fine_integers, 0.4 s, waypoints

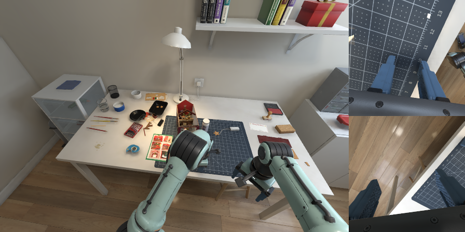R 357 71 246, 0 0 -100, 0 100 0, 94. L 373 305 21, 0 0 -100, -60 -80 0, 40. Camera 6 66 820, 44 58 -69, 80 -60 0
35666,7051,24558,7,31408,3,9400,37287,30473,2079,-29761,10009,-47,4028

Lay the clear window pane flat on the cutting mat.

35677,7050,24551,8,31410,2,9400,37218,30368,1153,-29751,10040,-38,4027
